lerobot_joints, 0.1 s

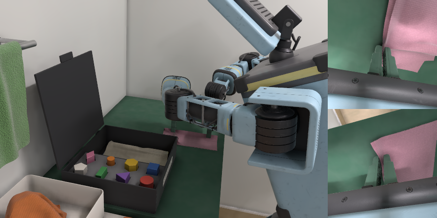R joints 113 46 -105 130 -105 78 -112, 371 -176 20, 1 1 -100, -30 95 0, 7. L joints 108 -14 -95 52 84 -83 85, 525 -126 20, 1 1 -100, -32 95 0, 5. Torso joints 394. Base. Camera -6 925 629, 45 -80 -40, -86 -51 6
{"right_j1.pos": 113.3, "right_j2.pos": 46.4, "right_j3.pos": -104.8, "right_j4.pos": 129.7, "right_j5.pos": -104.5, "right_j6.pos": 77.9, "right_j7.pos": -112.4, "right_grip.pos": 7, "left_j1.pos": 108.3, "left_j2.pos": -14.3, "left_j3.pos": -94.6, "left_j4.pos": 51.8, "left_j5.pos": 83.7, "left_j6.pos": -82.7, "left_j7.pos": 85.3, "left_grip.pos": 4, "t1.pos": 394.3, "forward.pos": 0.0, "left.pos": 0.0, "turn_left.pos": 0.0}

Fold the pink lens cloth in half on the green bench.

{"right_j1.pos": 113.6, "right_j2.pos": 46.8, "right_j3.pos": -104.9, "right_j4.pos": 129.6, "right_j5.pos": -104.4, "right_j6.pos": 78.3, "right_j7.pos": -112.8, "right_grip.pos": 23, "left_j1.pos": 108.2, "left_j2.pos": -15.3, "left_j3.pos": -94.5, "left_j4.pos": 50.1, "left_j5.pos": 83.7, "left_j6.pos": -82.7, "left_j7.pos": 84.5, "left_grip.pos": 23, "t1.pos": 394.3, "forward.pos": 0.0, "left.pos": 0.0, "turn_left.pos": 0.0}
